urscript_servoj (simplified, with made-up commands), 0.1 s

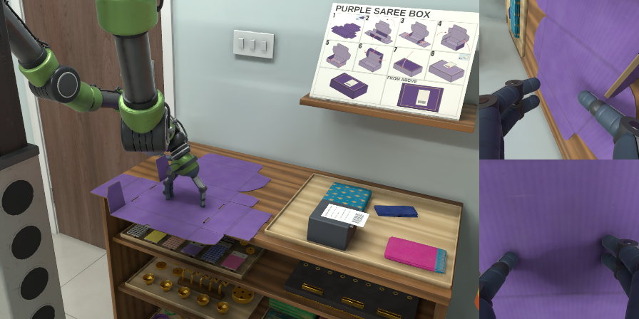R joints -30 15 61 -35 -96 -61, 485 -62 18, 0 1 -100, -5 100 1, 100, tips 0 -59 146, 12 58 147, -12 58 147. L joints 0 28 46 19 -67 -75, 661 73 82, 31 -80 -52, -18 49 -85, 44, tips 0 31 146, 12 -30 147, -12 -30 147. Torso joints 726. Base. Camera -563 -772 715, 82 41 -41, 46 -89 3
right: servoj([-0.5161, 0.2702, 1.0718, -0.6094, -1.6722, -1.0683])
right: rq_move(53)
right: set_thumb([0.000, -0.059, 0.146])
right: set_index([0.012, 0.058, 0.147])
right: set_middle([-0.012, 0.058, 0.147])
left: servoj([-0.0087, 0.4826, 0.7959, 0.3263, -1.1664, -1.3065])
left: rq_move(165)
left: set_thumb([0.000, 0.031, 0.146])
left: set_index([0.012, -0.030, 0.147])
left: set_middle([-0.012, -0.030, 0.147])
set_torso([0.726])
set_base([0.000, 0.000, 0.0000])

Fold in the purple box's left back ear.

right: servoj([-0.5202, 0.2831, 1.0207, -0.6133, -1.6476, -1.0343])
right: rq_move(49)
right: set_index([0.012, 0.064, 0.147])
right: set_middle([-0.012, 0.057, 0.147])
left: servoj([-0.0180, 0.4287, 0.8824, 0.3325, -1.1918, -1.2716])
left: set_thumb([0.000, 0.031, 0.145])
left: set_index([0.012, -0.031, 0.147])
left: set_middle([-0.012, -0.031, 0.147])
set_torso([0.725])
set_base([0.000, 0.000, -0.0001])
